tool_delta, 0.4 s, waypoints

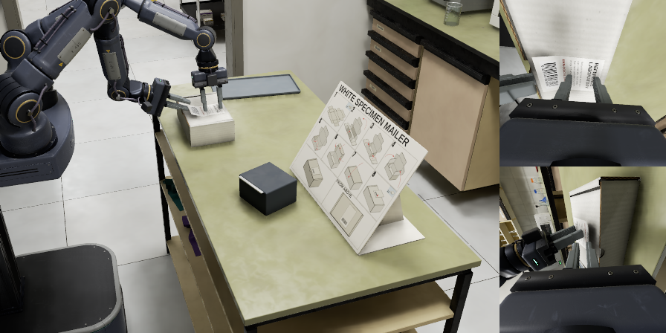R -213 814 1675, 87 41 27, -39 91 -12, 12. L -126 831 1696, 8 98 -18, 95 -3 30, 40. Base. Camera 1740, 0 53 85, 100 0 0

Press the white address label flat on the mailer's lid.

R499490429500500500500 L500495494503500499501 B500500500
